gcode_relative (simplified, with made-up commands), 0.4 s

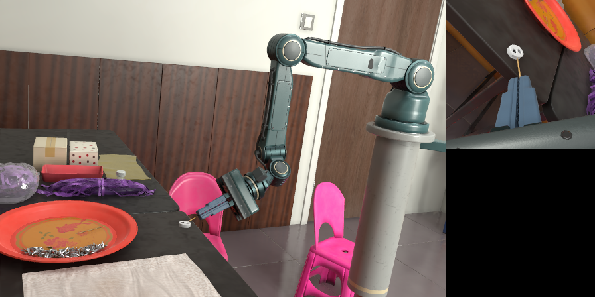R 410 -390 12, 74 -56 -37, -8 -62 78, 1. Camera 1288 -59 398, -92 -31 -24, -35 93 11

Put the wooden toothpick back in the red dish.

G91 G1 X-10.3 Y-2.6 Z4.4 A0.0 B0.0 C0.0 S0.0
